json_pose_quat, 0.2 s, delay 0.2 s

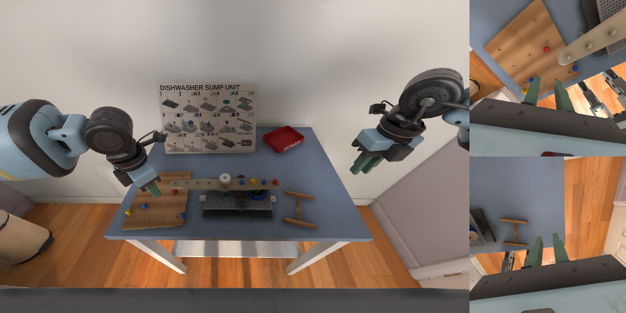R 448 -342 162, 0 0 -100, 11 -99 0, 21. L 419 233 103, 1 -1 -100, -68 -73 0, 28. Base. Head 0 46. Camera 177 0 491, 69 0 -72, 0 -100 0
{"right": {"position": [0.448, -0.342, 0.162], "rotation": [0.001, -0.998, -0.055, 0.001], "gripper": 0.021}, "left": {"position": [0.419, 0.233, 0.103], "rotation": [0.003, 0.931, -0.364, 0.004], "gripper": 0.028}, "base": [0.000, 0.000, 0.000], "head": [0.001, 0.803]}

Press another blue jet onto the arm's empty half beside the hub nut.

{"right": {"position": [0.448, -0.342, 0.161], "rotation": [0.000, -0.998, -0.055, 0.001]}, "left": {"position": [0.413, 0.293, 0.060], "rotation": [0.002, 0.910, -0.415, 0.003]}, "head": [0.000, 0.802]}
